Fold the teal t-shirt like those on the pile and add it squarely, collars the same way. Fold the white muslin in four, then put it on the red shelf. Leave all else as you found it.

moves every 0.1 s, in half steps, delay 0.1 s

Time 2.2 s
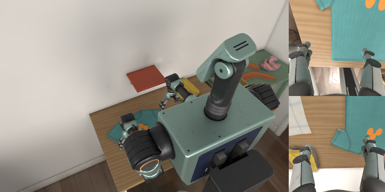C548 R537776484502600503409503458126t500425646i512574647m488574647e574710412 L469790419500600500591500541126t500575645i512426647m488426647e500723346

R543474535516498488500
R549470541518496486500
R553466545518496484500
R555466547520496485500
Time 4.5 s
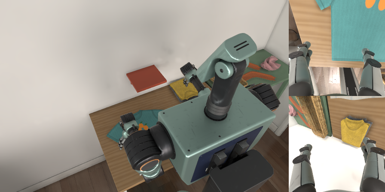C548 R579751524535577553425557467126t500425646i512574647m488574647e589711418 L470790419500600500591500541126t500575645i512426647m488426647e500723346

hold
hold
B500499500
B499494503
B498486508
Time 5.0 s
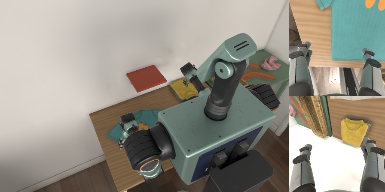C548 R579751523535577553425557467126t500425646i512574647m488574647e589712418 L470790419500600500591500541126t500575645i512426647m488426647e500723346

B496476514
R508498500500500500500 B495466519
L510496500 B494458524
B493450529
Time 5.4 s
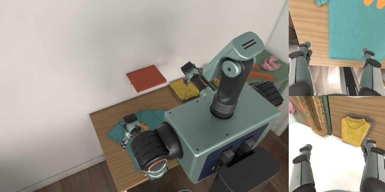C548 R580751526533577555427558464126t500425646i512574647m488574647e595712422 L475790418500600500590500544126t500575645i512426647m488426647e508723346

B493444532
B492438535
B492435536
B491433538
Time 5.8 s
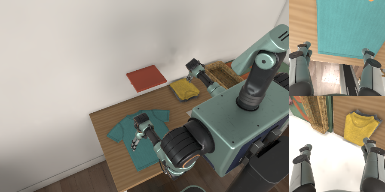C548 R586751535528577558430557457126t500425646i512574647m488574647e609712433 L491790418500600500585500553126t500575645i512426647m488426647e530723349

B492432539
B492432539
B492434538
B491436536
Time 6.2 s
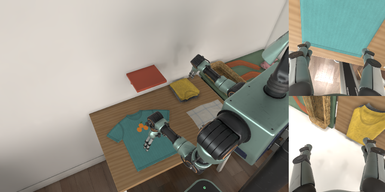C548 R591751547521577560436557449126t500425646i512574647m488574647e626711448 L510789419500600500578500562126t500575645i512426647m488426647e557723356

B492441533
B493445531
B494453527
B494462522
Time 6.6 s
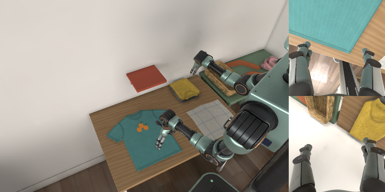C548 R594751558514577562441557443126t500425646i512574647m488574647e639711463 L526789423500600500572500570126t500575645i512426647m488426647e580723364

B495469518
R496496492 B497479512
B499490506
hold
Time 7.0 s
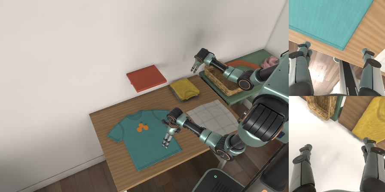C548 R595751564511577563444557440126t500425646i512574647m488574647e645712471 L535789425500600500568500574126t500575645i512426647m488426647e591723369

hold
hold
hold
hold
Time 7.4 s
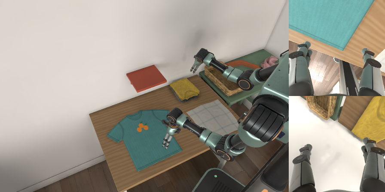C548 R594751563511577563445557440126t500425646i512574647m488574647e645712471 L534790424500600500567500574126t500575645i512426647m488426647e592723369

R502500494500504504500t500504500i500496500m500496500 L504496500500502500500t500496500i500504500m500504500
R498500486498510508500t500512500i500488500m500488500 L502494500502506500500t500488500i500512500m500512500
R495500478498516514500 L498492498502510500500t500488500i500512500m500512500
R493498472498522518500t500510499i500489499m500489499 L498492496502512498500t500490500i500511500m500511500
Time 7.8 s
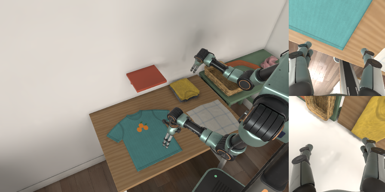C548 R594752562511578562441555441122t500429646i512569647m488569647e645712470 L535789425500600500569500572123t500571646i512431647m488431647e592723369

R491500466497526520500t500507499i500490499m500490499 L500488498504516498500t500493500i500511500m500511500
R491502466495528522500t500506500i500489500m500489500 L502486500504518498500t500494500i500511500m500511500
R493502466495528522500t500506500i500488500m500488500 L504488500504518498500t500494500i500511500m500511500
R491502466495530524500t500506500i500487500m500487500 L502488500504518498500t500494500i500511500m500511500
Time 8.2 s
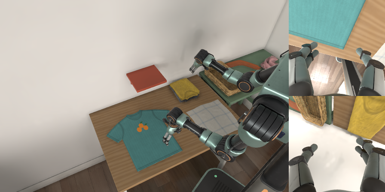C548 R592752556510581558424544452097t500441645i512555646m488555646e644713468 L535787425501600502577497564097t500559646i512445647m488445647e592723368

R491502466495530522500t500507500i500488500m500488500 L502486500504518498500t500493500i500511500m500511500
R489500466495528522500t500508500i500488500m500488500 L502486500506518498500t500492500i500511500m500511500
R489502466495528522500t500509500i500488500m500488500 L502486500506518498500t500492500i500511500m500511500
R489502464493530522500t500509500i500488500m500488500 L502486498506520498500t500491500i500512500m500512500
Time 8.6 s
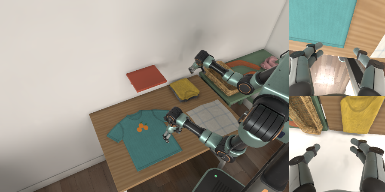C548 R590753549509584553409529470075t500448646i512541647m488541647e643714464 L535785425503600505584494553077t500551646i512458647m488458647e591723367

R487502466493530522500t500509500i500494500m500494500 L502484498504520500500t500491500i500512500m500512500
R487502468493530520500t500509500i500495500m500495500 L504486500504520500500t500491500i500505500m500505500
R487502468493530520500t500512500i500496500m500496500 L504486502506520500500t500490500i500505500m500505500
R485500468492530520500t500512500 L504486500506522500500t500488500
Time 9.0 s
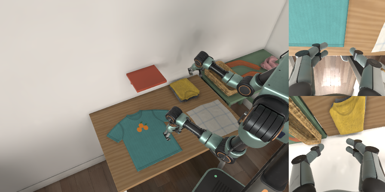C548 R587754542506588548401513490055t500459646i512531647m488531647e642715461 L536782426505600508591492540054t500541646i512470647m488470647e591723366

R483500466492532520500t500504499i500496499m500496499 L504484498506522500500t500496499i500505499m500505499
R483500468492530520500t500514496i500487497m500487497 L504484498506522500500t500486496i500513497m500513497
R481502468492530520500t500504500i500498500m500498500 L504484498506524500500t500497499i500502499m500502499
R481502468492532520500t500513497i500492498m500492498 L504482500506524500500t500487497i500507498m500507498
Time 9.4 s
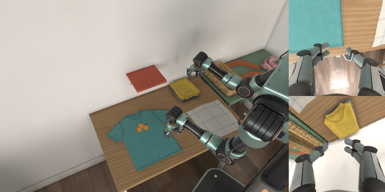C548 R583755535503591541401498513039t500469645i512526646m488526646e640715459 L536779426506599512597491524039t500531645i512475646m488475646e591724365

R479502467492530518500t500497502i500506502m500506502 L504482500506524500500t500502501i500493501m500493501
R477502467490530518500 L504482500508524500500t500503501
R475500467488532518500 L506480500508526500500
R473500469488530518500 L506480498508526502500t500503501i500497501m500497501
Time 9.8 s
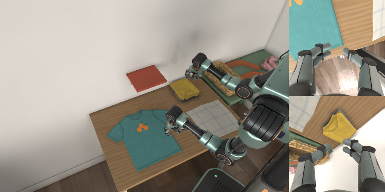C548 R578756528499594535408486536033t500474645i512524646m488524646e638714456 L537775426508598516599491505034t500526644i512475646m488475646e591724364

R471500467490530518500 L506480498508528502500
R471502467488530518500t500499500 L506480498508528502500
R469500469488530518500 L506478500508528502500
R465500469486530518500 L508478500508530502500
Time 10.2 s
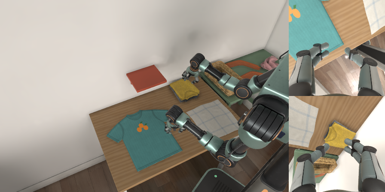C548 R571756521494596527421479557038t500472645i512527647m488527647e635713455 L538771426511598519598492484040t500529645i512472647m488472647e591724362

R461500467486530516500 L508478500510532502500
R457498467484530516500 L508478498510532504500
R455498467484530516500 L510476496510532504500
R453498465484528516500 L510474498512534504500
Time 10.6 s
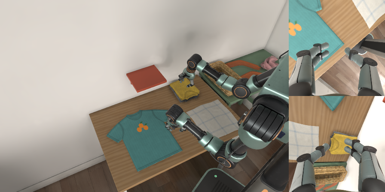C548 R563757514488598518439478576039t500471645i512527647m488527647e631711454 L539767427513596523592497462040t500529645i512472647m488472647e590724361

R453498465482528516500 L510474498512534504500
R451496467482526516500 L510476496510534506500
R449494469482524516500 L510476496510534506500
R451496469482524514500 L512476498512534506500
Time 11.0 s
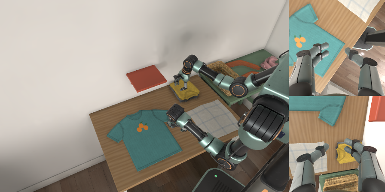C548 R551757507480598509458483589039t500471645i512527647m488527647e627708454 L541762426516595527580504440040t500529645i512472647m488472647e590725359

R453494471482522512500 L512476498512532506500
R457494473484518510500 L510478498510528506500
R467494479488514508500 L508482496508522504500
R478496485490510506500 L506488496504516502500
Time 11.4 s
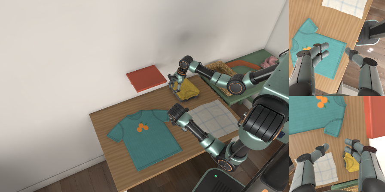C548 R540756501473596500475493596039t500471645i512527647m488527647e622704456 L543757426518594531563513423040t500529645i512472647m488472647e590725358

R490496492 L504494498502508502500
hold
hold
hold
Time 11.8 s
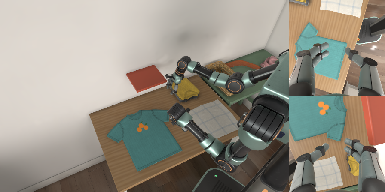C548 R537756499470595497479497598039t500471645i512527647m488527647e621702456 L544756426519593531557516419040t500529645i512472647m488472647e590725357

hold
hold
L502498498
R502498500 L504496498
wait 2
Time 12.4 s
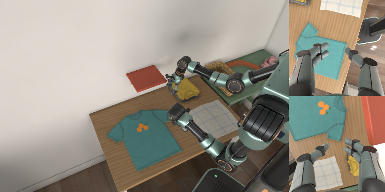C548 R537756499470595497479497598039t500471645i512527647m488527647e621702456 L544755426519593531557516420040t500529645i512472647m488472647e590725357

hold
R504500500 L502502498
R502508500e500508502 L502508498e494510500
R502518498e500520502 L502518498e494522502
R502528498e498532502 L502528500e494532502
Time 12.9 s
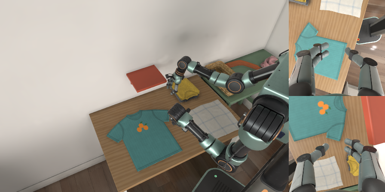C548 R537757499470595497479497598039t500471645i512527647m488527647e621703456 L544756426519593531557516420040t500529645i512472647m488472647e590726357

R502538498e500538502 L502538500e496538502
R502548500e500542502 L502548500e498542500
R502550500e500542504 L502552498e498542498
R502546500e500542502 L502546498e498542500
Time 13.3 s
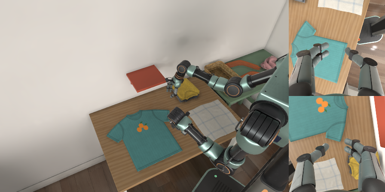C548 R537765499470595497479497598039t500471645i512527647m488527647e621711456 L544765426519593531557516420040t500529645i512472647m488472647e590734357

R502542498e500542502 L502542498e496542502
R502542498e500542502 L502542500e496544502
R502542498e500542502 L502542500e496544502
R502540498e500542502 L502542500e496542502
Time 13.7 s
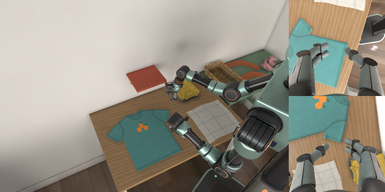C548 R537776499470595497479497598039t500471645i512527647m488527647e621721457 L544775426519593531557515419040t500529645i512472647m488472647e590743356

R502542498e500542502 L502542500e496542502
R502538500e500540502 L502538498e496542502
R502540500e500542502 L502540498e496542502
R502540500e500542502 L502540498e496542502
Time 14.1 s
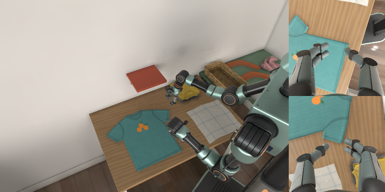C548 R537785499470595497479497598039t500471645i512527647m488527647e621730456 L544785426519593531557516419040t500529645i512472647m488472647e590752357

R502542498e500542502 L502544500e498542502
R502540498e500542502 L502542500e496542502
R502540498e500542502 L502540500e496542502
R502540500e500542502 L502538498e496542502
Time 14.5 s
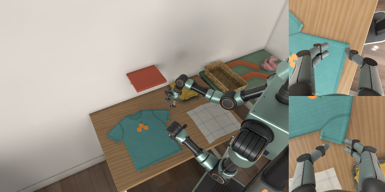C548 R537794499470595497479497598039t500471645i512527647m488527647e621739456 L544794426519593531557515419040t500529645i512472647m488472647e590762357

R502542500e500542502 L502540498e496542502
R502540500e500540502 L502542498e496542502
R502534498e500540502 L502536500e496542502
R502526498e498540500 L502526500e494540504
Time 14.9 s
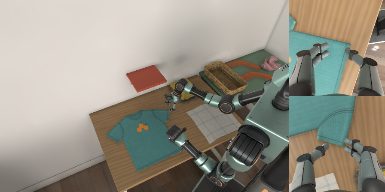C548 R537804499470595497479497598039t500471645i512527647m488527647e621749457 L544803426519593531557516420040t500529645i512472647m488472647e590771356

R502514498e498526502 L502514500e496526504
R502504500
hold
hold
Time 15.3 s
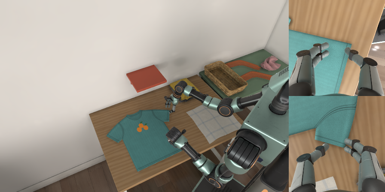C548 R537807499470595497479497598039t500471645i512527647m488527647e621754456 L544807426519593531557516420040t500529645i512472647m488472647e590777357

hold
hold
R502488500e500488502 L502488498e496488500
R502470498e500470502 L502472498e496470500
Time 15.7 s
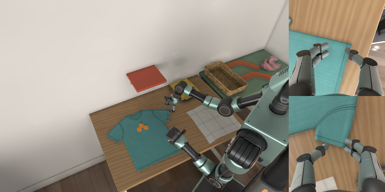C548 R537807499470595497479497598039t500471645i512527647m488527647e621754456 L544807426519593531557515420040t500529645i512472647m488472647e590777357

R502458498e500458502 L502458500e496458502
R504456498e500456502 L502456500e498456502
R504464500e500462502 L502464500e498462500
R502480500e500478502 L502482500e498478500
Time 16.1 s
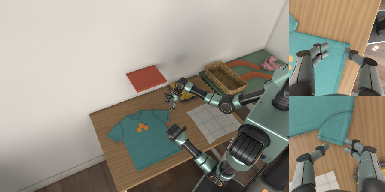C548 R537799499470595497479497598039t500471645i512527647m488527647e621747456 L544798426519593531557516420040t500529645i512472647m488472647e590769357

hold
hold
hold
hold
R502498498
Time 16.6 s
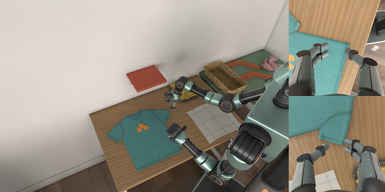C548 R537797499470595497479497598039t500471645i512527647m488527647e621744456 L544797426519593531557516420040t500529645i512472647m488472647e590767357

L502498498 B504501505
B512502517
B523503533
B534504547
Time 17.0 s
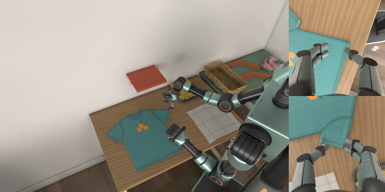C548 R532797497470595496476496597039t500471645i512527647m488527647e618744457 L541797424517593532560516422040t500529645i512472647m488472647e589767357

B542505558
B547507566
B550508571
B552508573
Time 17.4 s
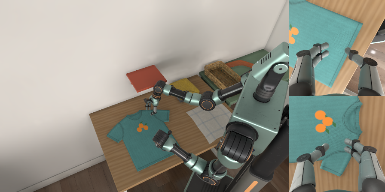C548 R496798485472595490459497591039t500471645i512527647m488527647e591744461 L518797415512593534573515434040t500529645i512472647m488472647e579767357

B548507568
B544507563
B536506552
B528504540
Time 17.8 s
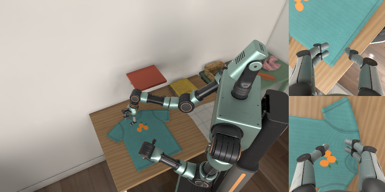C548 R461798463474595485441497581039t500471645i512527647m488527647e558744459 L496797399505593536585515449040t500529645i512472647m488472647e567767355

B517502525
hold
hold
hold
